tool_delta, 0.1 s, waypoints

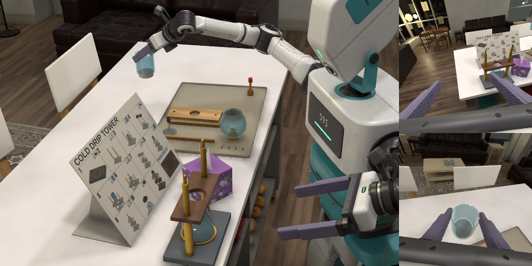R -230 750 1802, -62 61 49, 62 0 79, 68. L 160 706 855, -84 42 34, 37 0 93, 128. Base. Camera 1055, -2 52 86, 100 4 0

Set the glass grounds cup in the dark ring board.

R515433454512500490495 L500500500500500500500 B500500500
